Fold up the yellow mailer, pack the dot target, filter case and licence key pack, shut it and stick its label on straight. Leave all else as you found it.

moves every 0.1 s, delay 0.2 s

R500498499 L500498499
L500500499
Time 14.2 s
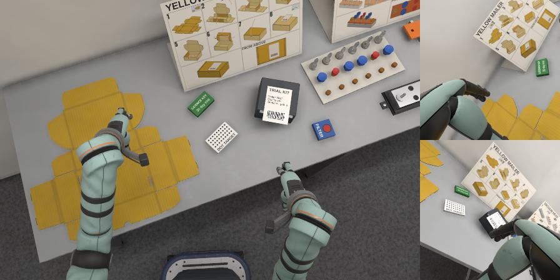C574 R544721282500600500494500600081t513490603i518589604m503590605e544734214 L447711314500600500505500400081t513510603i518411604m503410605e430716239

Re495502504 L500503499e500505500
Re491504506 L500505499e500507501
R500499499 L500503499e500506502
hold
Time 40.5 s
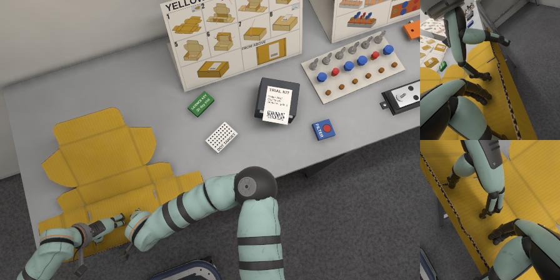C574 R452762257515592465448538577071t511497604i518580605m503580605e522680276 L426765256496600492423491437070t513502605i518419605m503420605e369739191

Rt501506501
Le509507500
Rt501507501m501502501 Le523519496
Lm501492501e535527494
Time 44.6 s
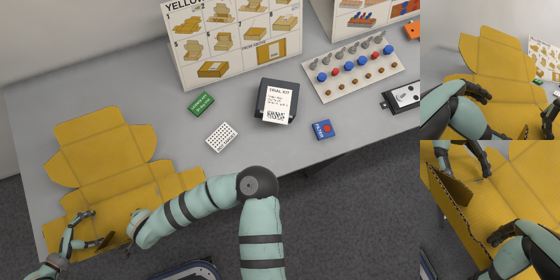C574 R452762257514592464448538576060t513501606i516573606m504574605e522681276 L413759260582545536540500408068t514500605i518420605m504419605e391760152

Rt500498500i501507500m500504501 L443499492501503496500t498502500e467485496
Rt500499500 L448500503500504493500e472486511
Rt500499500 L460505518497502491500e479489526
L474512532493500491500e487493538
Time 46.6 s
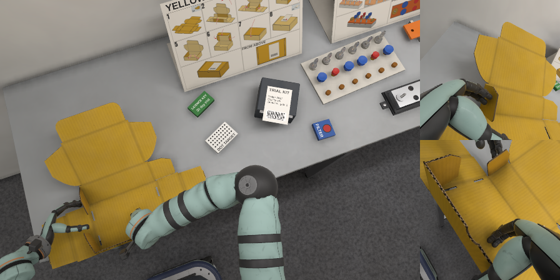C574 R452763257515592464448538576066t513495604i516573605m504574604e522681276 L405749262586540532546464419070t513502605i519420605m504419605e368748160

L485512444511493498500
L496516444515492501500
L503519447518492505500e557499430
L506520452519492507500e557491439
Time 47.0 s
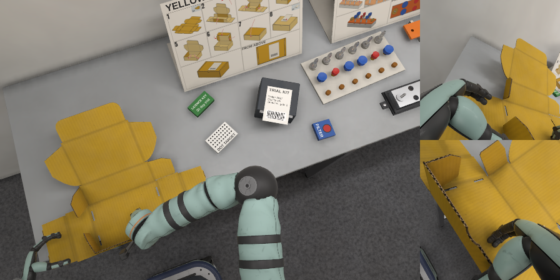C574 R452763257515592464448538577066t513495604i516573605m504574604e522681276 L397754239582532547555478419070t513502605i517419605m504419605e379749127

L505520458518492508500e549486452
L501513474511494505500e530490473
L499505492504497502500e510497491
L499501500e501499499
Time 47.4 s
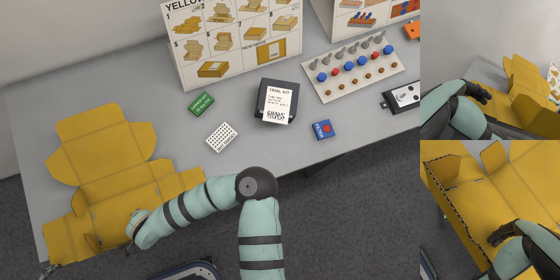C574 R452762257515592464448538577066t513495604i516574605m504575604e522681276 L398761222574526562564503423070t513502605i517419605m504419605e399745107

hold
hold
hold
hold
hold
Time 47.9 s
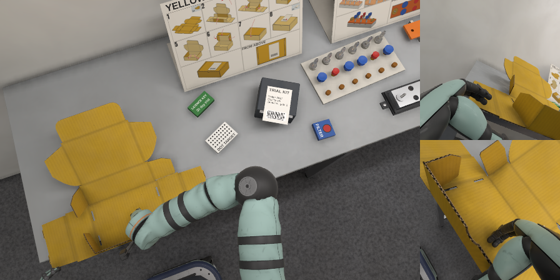C574 R452763257515592464448538577066t513495604i516573605m504574604e522681276 L398761222573526563564504424070t513502605i517419605m504419605e399745107

L499500501
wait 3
Lm500513500
Lm500514501
Lm499515500
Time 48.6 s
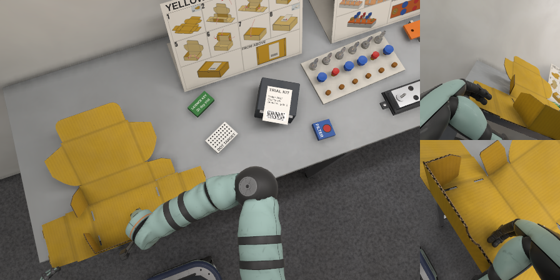C574 R452763257515592464448538577066t513495604i516573605m504574604e522681276 L398762222573526563564504424069t513502605i517419605m504422606e399745107

Lm500517496
Lm500517495
Lm501517493
Lm501515492
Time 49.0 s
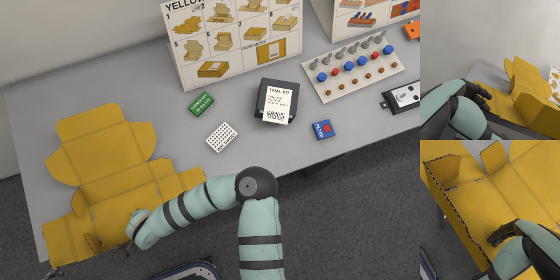C574 R452763257515592464448538577066t513495604i516573605m504574604e522681276 L398762222573526563564504424058t513502605i517419605m503443603e399745107

Lm501514491
Lm500513490
Lm500512489
Lm500511488
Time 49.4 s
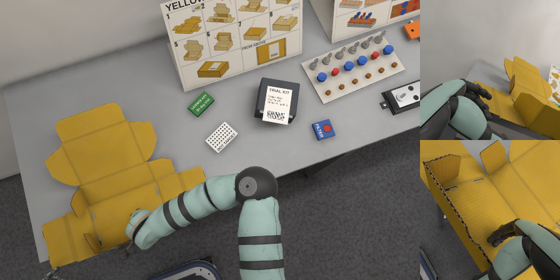C574 R452763257515592464448538577066t513495604i516573605m504574604e522681276 L398762222573526563564504424049t513502605i517419605m505461593e399745107

Lm501508488
L502500500m500505490
L511509498500496499500m500502492
L521520496501493499500m500500494
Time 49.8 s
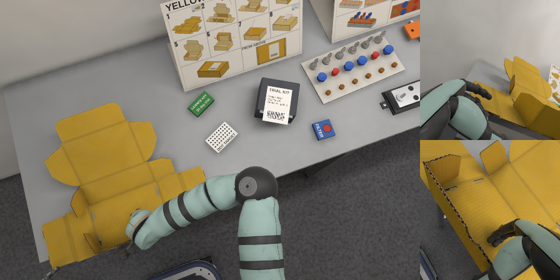C574 R452763257515592464448538577066t513495604i516573605m504574604e522681276 L398762222573526563564504424044t513502605i517419605m505472578e399745107

L521527500501494499500m500499495
L517529506
L512522514
L510512520
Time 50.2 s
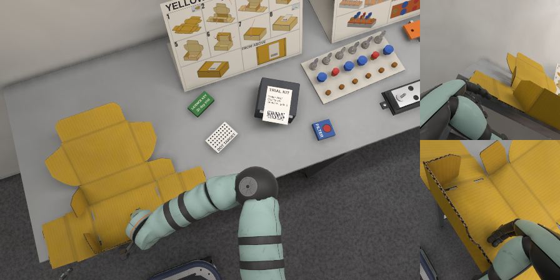C574 R452762257515592464448538577066t513495604i516573605m504575604e522681276 L407773223568524569570504429044t513502605i517419605m505472571e415748109

L508504521e492510515
L505499519e489507512
L503491511500501500500
L500483503500503500500
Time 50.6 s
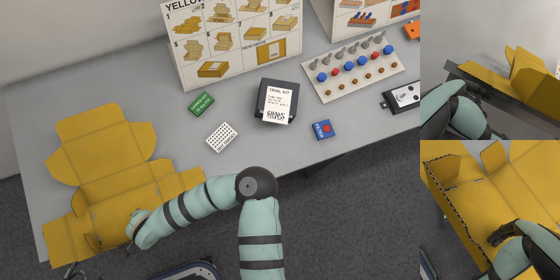C574 R452763257515592464448538577066t513495604i516573605m504574604e522681276 L410776231569524569570504429044t513502605i517419605m504472571e413753115

L499478500500505500500
L499475501500507500500
L498475504499512501500
L497475509499517501500
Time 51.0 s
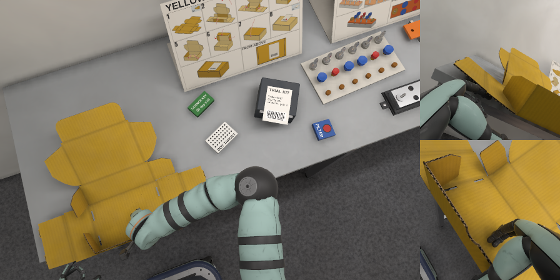C574 R452762257515592464448538577067t513494604i516574605m504575604e522681276 L411767232573524563565503424044t513502605i517420605m504472571e407752115

L498478518499519501500
L500481525499518500500e454502536
L501485527498514499500
L501488530497511499500
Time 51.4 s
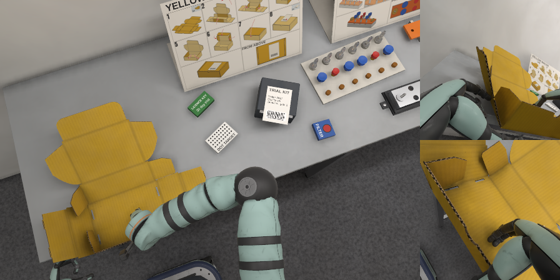C574 R452762257515592465448538577068t513494604i516574605m504575604e522681276 L410758238587526541542502409044t513502605i516420605m504472571e386752126

L494492544496505499500
L487496556494498498500e484502556
L485501550491494496500e491500547
L486505539487493494500e491497537
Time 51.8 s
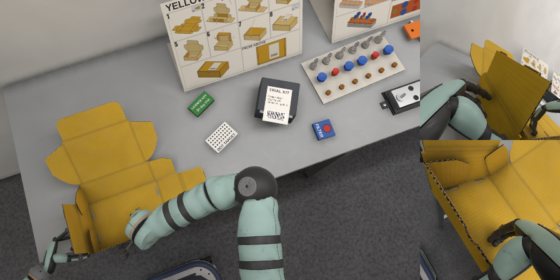C574 R452762257515592464448538577068t513494604i516574605m504575604e522681276 L408755256591526532535495406044t513502605i517420605m504472571e375752148

L485508538481495491500e487491541
L484509541477498489500e484485549
L491507531481506492500
L501504518488515497500
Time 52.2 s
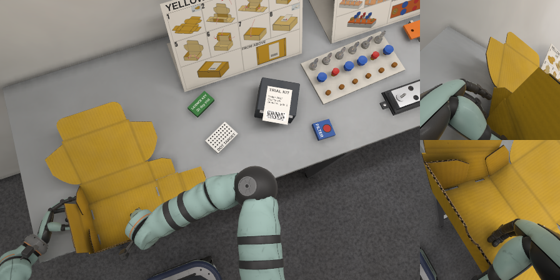C574 R452762257515592464448538577068t513494604i516574605m504575604e522681276 L401758274593522530536465414045t512504605i517420605m504472571e369748167

L506500512495522500500
L508498510502525501500t501498500
L509495504510519502500
L509493497516509503500
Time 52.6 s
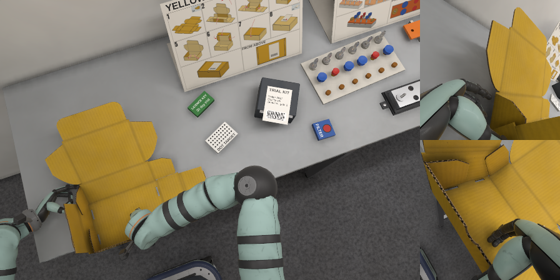C574 R452762258515592464448538577068t513494604i516574605m504575604e522681276 L403759280598521498508457410046t511504605i517419605m504472571e367741186

L509493487520500503500
L510493479522494503500t501500500
L511494475515494502500t501501500
L511496477505496500500i500503501
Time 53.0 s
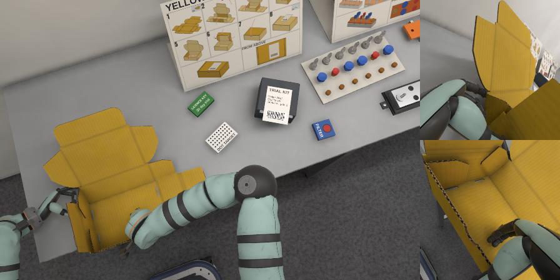C574 R452762258515592464448538577067t513494604i516574605m504575604e522681276 L406757275597526501505485401044t512501605i517417605m504472571e371747179

L508496486496499499500
L505494496487503498500e489491505
L504490502473506495500
L503487505462506494500
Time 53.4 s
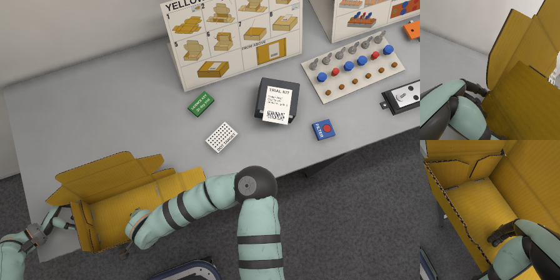C574 R452762257515592464448538577068t513494604i516574605m504575604e522681276 L409755269597525501506480402046t511503604i518417605m504472571e370748173

L502489504468497495500
L503493501480485497500
L506497498492476499500
L509501496502473501500e505515468
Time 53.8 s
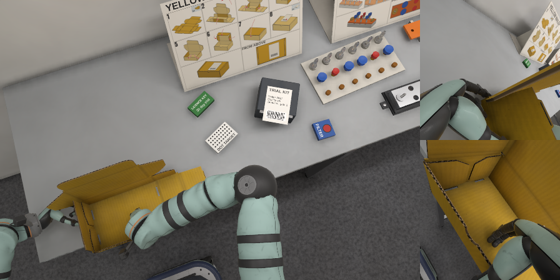C574 R452762258515592464448538576067t513494604i516573605m504574604e522681276 L410751270599516498508439421046t510503604i518418605m504472571e360737179

L509503495510476504500e515523468
L508505495514481507500
L505506496515486509500t498499500i499501500
L503507496514492509500t496500500
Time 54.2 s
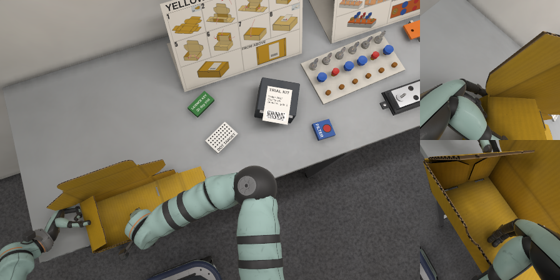C574 R452762257515592464448538577067t513494604i516574605m504574604e522681276 L412752270593518533538449423046t514504604i518418606m504472571e364745166

L503508497514498509500t494501499m501500501
L503509497513501510500t492503499i500501500m501500502
L502507498509501507500
hold
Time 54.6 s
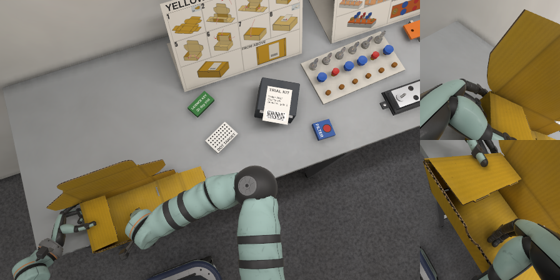C574 R452762257515592464448538576067t513494604i516574605m504574604e522681276 L412755269588522542547471417045t518502605i518418605m505473570e370750159

Lm499499502
Li500501500m498498503
R503506499t500501500i501507500 Lm498497504
R507503503498497499500t500502500m500504501
R511498506499495499500i501508500m499506501 Li499501500m500497505
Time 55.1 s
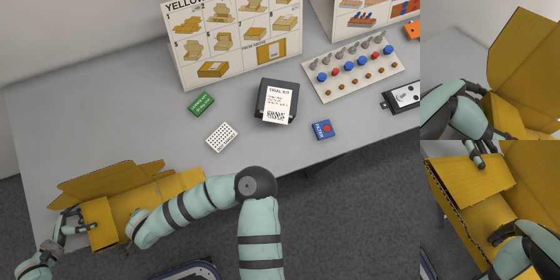C574 R452762258515592464448538576067t513494604i517574605m504575604e522681276 L412755269588522542547474416047t519504605i519418605m504472570e370750159

R512490506501496499500m499507500 Lm501498504
R509480501504497501500i500504500
R506469494509499504500
R503465489513502508500m500501500
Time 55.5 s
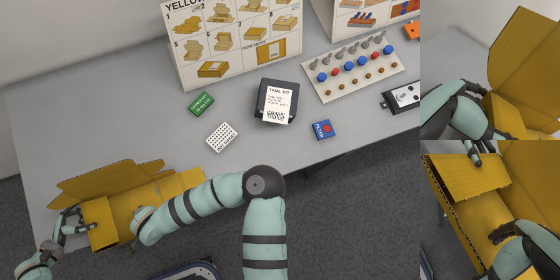C574 R456758259517593468443536574073t513496604i518582605m503581605e527677276 L412755269588523542547473416048t520505604i518418605m504471572e370750159

R494477486512506517500
R484492484509511527500
R474498485506515536500
R467497485505516542500e505577497
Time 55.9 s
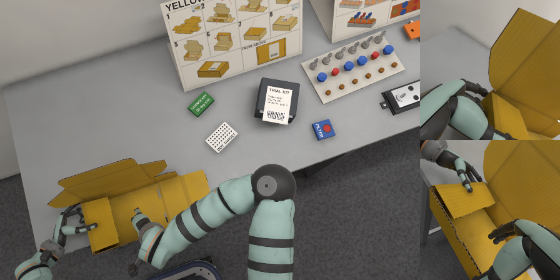C574 R452748255490598485446507584074t513496604i518582606m503582605e530676275 L413755269588523542547474416049t520506604i518417605m504471573e370750159

R467494485504517544500e510606482
R470492488505517543500e512617463
R477495491507514536500e507596456 Lm500502497
R484501492508509527500e502565460 Lm501503495
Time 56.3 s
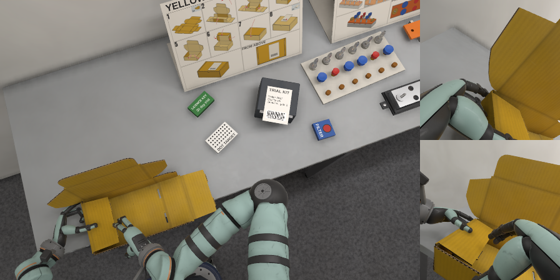C574 R436745250433574502474475593073t513496604i518582606m503582605e533717268 L412755269588523542547473416050t520507604i518417605m504471573e370750159

R487510493510504516500e500540470 Lm501504493
R490518495511500508500e500523480 Lm501502497
R492514504505499503500e502512489 Lm500499501
R494506512497500499500e503508493 L501502499501501501500m500498503
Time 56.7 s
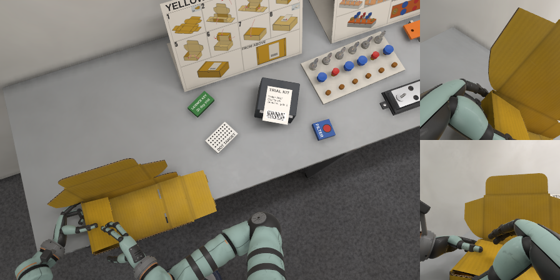C574 R429748248416553516490457590073t513496604i518582606m503582605e533737255 L413755269588522542547474416048t519507604i518417605m505474567e370750159

R496505514485502495500e504511488 L501502498500502500500
R497508512474503492500e502515484 L501501496499502500500
R498509509469501491500 L502500496497503499500
R498509507469498492500t499504501 L502499497495505497500m499500501
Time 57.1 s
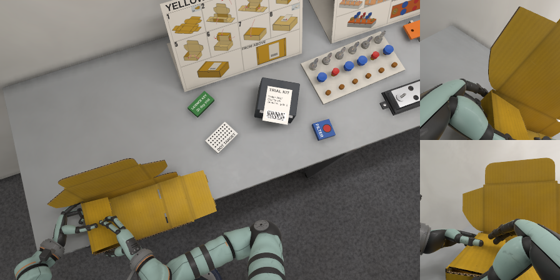C574 R427752253420560505490478597077t514493604i518582606m503582605e534742250 L413755269589522540545471416048t518505604i518416605m505472570e368749159

R498508505474496494500t499506501 L500498500494506496500t493501500i499504501m499500502
R498506503479494496500t499507502 L500497502493506496500t497500500m499500503
R498505502482493497500e501480518 L500497503493506496500t500498500i498506501m499499503
R498505502484492497500t500508502m499499501 L501498503494506497500t498499500i499504501m500499501
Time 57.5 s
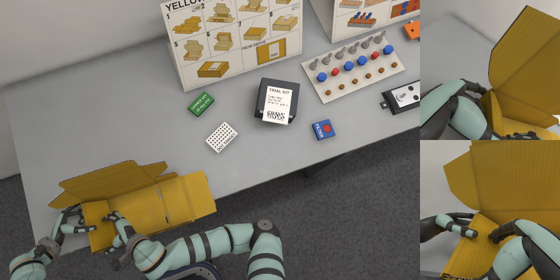C574 R426756254426563475483519597077t512493603i518582606m504583605e534738253 L413754268593521531537461416051t511507604i519415604m504472572e363744164

R497505502486491497500 L501498502496504498500m501499499
R497504501488491498500t500508502i500501500 L501498501498502499500m502500497
R499503500493494498500t500509502i500497501m500498500 Lm501500498
R500501500t500514502i500492501m501496500
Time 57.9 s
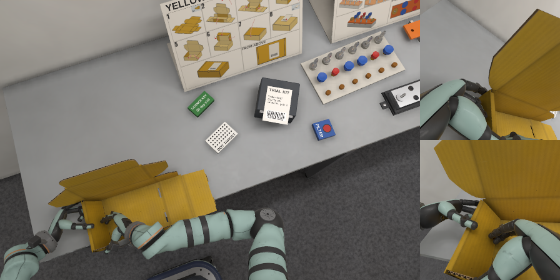C574 R425757254433557453473540588077t513493604i518584605m503582606e534730260 L413754270595519524531454417050t509506604i518414604m505472571e360741167

Rt500520502i499488502m501494500
R501499499500500500500t500521502i500488502 L501499499m499500501
Rt500520501i500490501m500495500
R500500501t500517500i500493500
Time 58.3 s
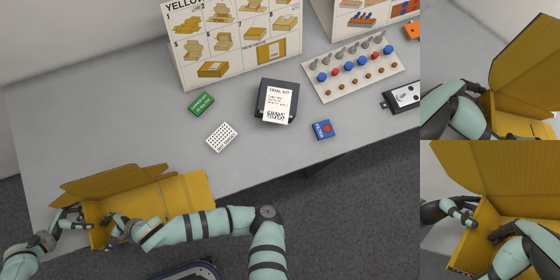C574 R425757253434557451472542586063t513501605i517575607m504577606e535729261 L413754270595519524530454417051t509506604i519414604m505472570e360741168

Ri500495499m500497499 L501499499
hold
Rt500510500i500500499 L502499499
Rt500504500i500504500m500503500
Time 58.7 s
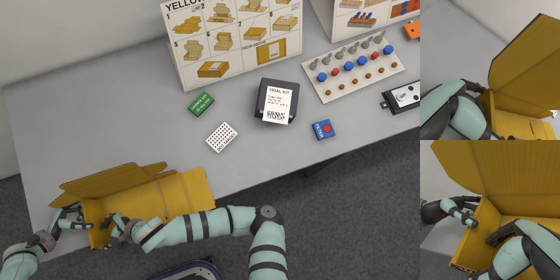C574 R425757253434557451472542586052t513506605i517569607m504573605e535729261 L412754270595519524530454417051t509506604i519412604m504472571e360740168

R498503501500495499500t500501500i500506500m500504500
R494506501499484498500t500499500i501508500 L504500498
R492506501499477499500t500499500i501507499m500503500 L505500498
R492504500500480501500t498501500i501508499 Lm501500501
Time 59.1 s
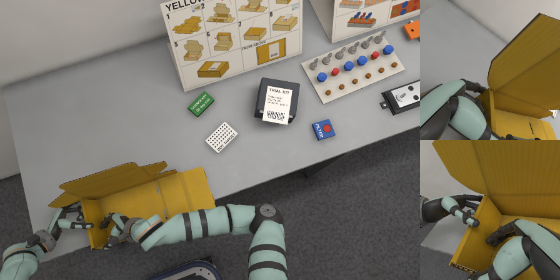C574 R424757253440557444463543583060t515501605i516571606m504576605e533726263 L412754270595520524531454417051t509506604i519412604m504472570e360740168

R491502497502484502500t496503501i502510500 L506500499m501500504
R491501495504486502500i503511500m500502500 Lm501500506
R493501495503489502500t495506501 L507500499502501500500m500499508
R495502495 L508501498506501502500m499497509
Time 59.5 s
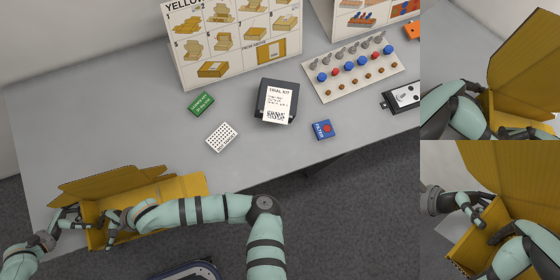C574 R423757254453559434445539574069t519492603i513568606m504578605e531721267 L412754270595520524531454417050t509506604i519414604m505473567e360740167

R496503496499497501500i505512500 L509503497511500505500m499495511
R498503496498500500500 L509506496517500508500m499493513
R499504497497502499500t494507501 L508508496520501509500m499493513
R498504497497502499500 L508510496519500508500t493499499
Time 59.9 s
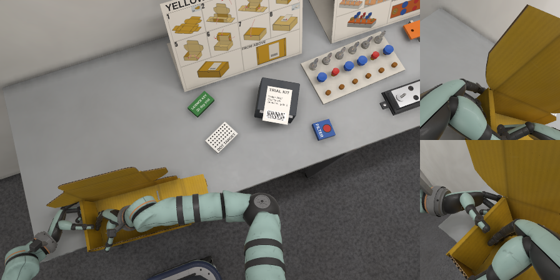C574 R422757254454559433444539573070t519492603i513569606m504579605e530720267 L412755269594522527533470410051t516506604i517413604m505473569e362743164

R499504498498502499500 L508511497517500507500m499493512
R499504498499503500500 L508511497513500506500
R500504499499504500500 L508510498506499503500m501495508
R501503499500504500500 L508507500496499498500
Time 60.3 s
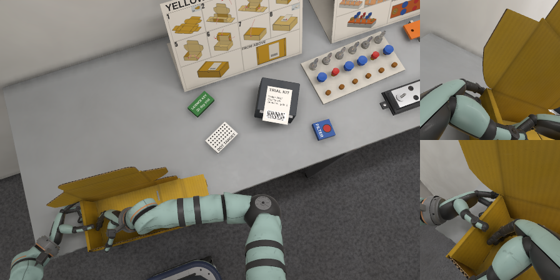C574 R423757253450557435449542575069t517493604i515570606m504579605e531721266 L412756268592524531533492406047t533501603i517412603m503471574e366746161

R501503499500505500500 L507502502485499493500
R502503499500505500500 L506495504472499487500
R502503500501504500500 L504491504470499486500t482501500i498506502m500502494
R501502500501502500500 L503493502484499493500t497498500i498506501m500505488
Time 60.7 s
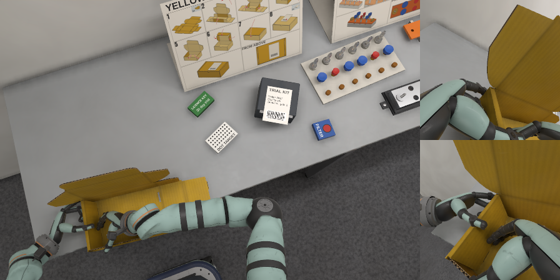C574 R423757253445557439456542579070t517494604i516573606m504579605e533724265 L412755269594521525531464412051t518505604i519414604m505470576e360741166

Lt497500500i498505501m499505488
L502498498500500500500m499503492
Lm500500502
Lm501498505
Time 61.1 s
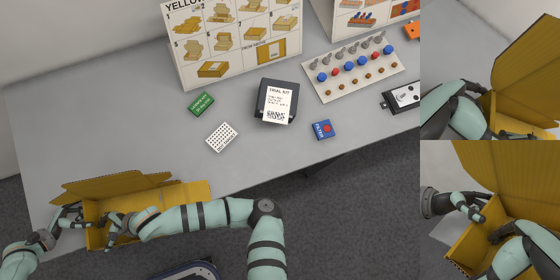C574 R424758253444557440457542580072t518494604i516577606m504579605e533724264 L413754270595518523530450419048t510505604i519414604m504474564e358738169

R501503500500502500500 Lm501498506
R502504502498507499500 Lm500498504
R503504503498509499500 L502499498
R502504503498508499500 L502499497
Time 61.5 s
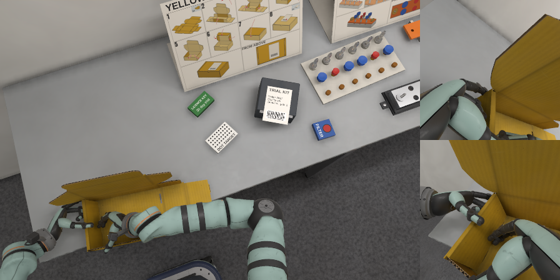C574 R424758253441556442462544581073t517493604i517579606m504579605e533725264 L413754270595518523530450419050t508505604i519414604m505473570e358738169

Lm500500501
R500504502499498499500 L503500499m500500502
R498504501499492499500
R496503500500486498500 L503499499
